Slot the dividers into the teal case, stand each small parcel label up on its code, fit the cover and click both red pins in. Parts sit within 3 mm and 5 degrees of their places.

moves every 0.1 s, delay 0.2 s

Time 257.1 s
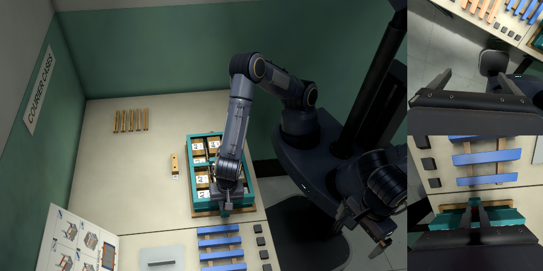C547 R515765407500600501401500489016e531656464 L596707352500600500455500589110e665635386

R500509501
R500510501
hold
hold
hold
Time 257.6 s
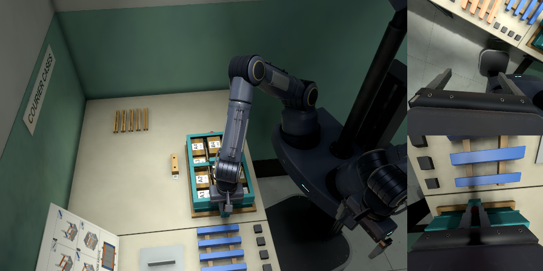C547 R515768407500600501401500489016e530657463 L596707352500600500455500589110e665635386

R500501501
R500497501
hold
hold
hold
hold
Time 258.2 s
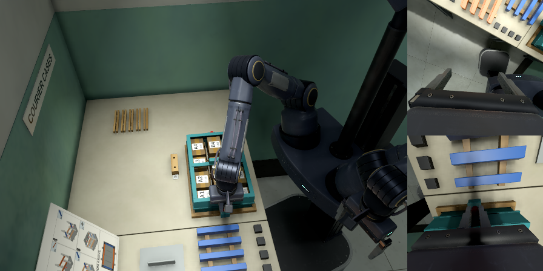C547 R515768407500600501401500489016e530657464 L595707352500600500455500589110e665635386

R501499501
hold
hold
hold
R500499501500500500514
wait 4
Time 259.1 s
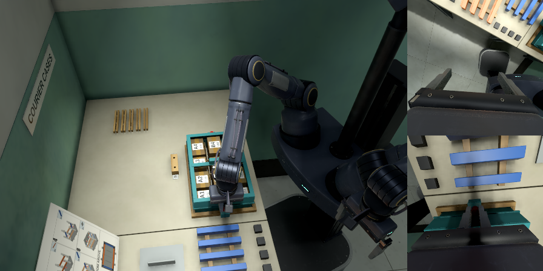C547 R515768407500600501401500489022e530657463 L596707352500600500455500589110e665635386

hold
R501499501
R501492501
R501482501
R505469503
R513460506
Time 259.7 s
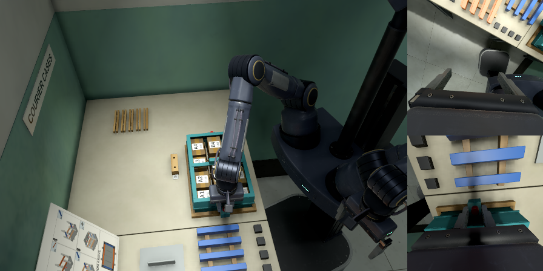C547 R515766407500600501401500489030e531655465 L595707352500600500455500589110e665635386

R528459512
R543463518500500500540
R551467521
R553468521
R548473520
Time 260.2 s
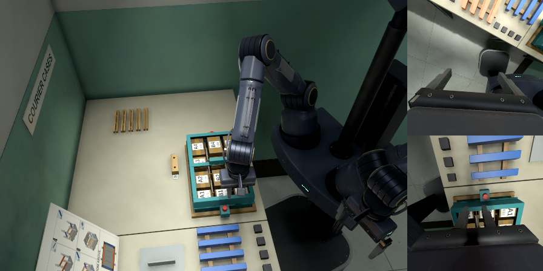C547 R529746413500600500401500489030e543641477 L596707352500600500455500589110e665635386

R541478517
R527491511
R515503506
R506506503
R502503502
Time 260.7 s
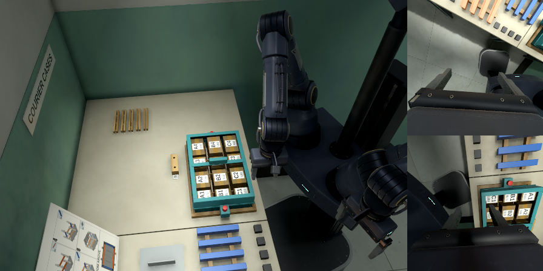C547 R550736421500600501401500489070e552634485 L596707352500600500455500589110e665635386

hold
hold
hold
hold
hold
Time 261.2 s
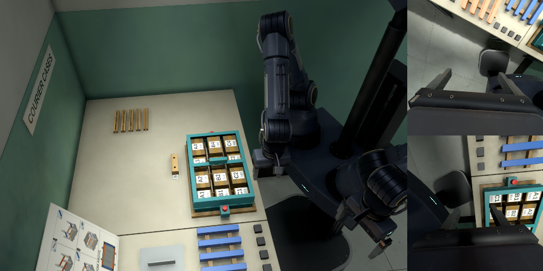C547 R550738421500600501401500489070e552634485 L596707352500600500455500589110e665635386

hold
hold
hold
hold
hold
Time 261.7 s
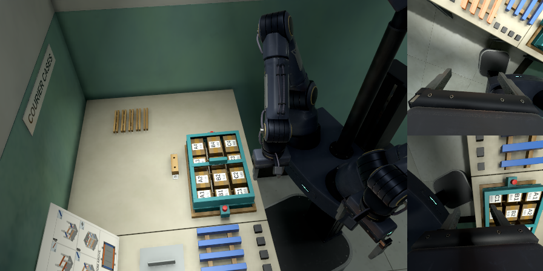C547 R550738421500600501401500489070e552634485 L596707352500600500455500589110e665635386

done
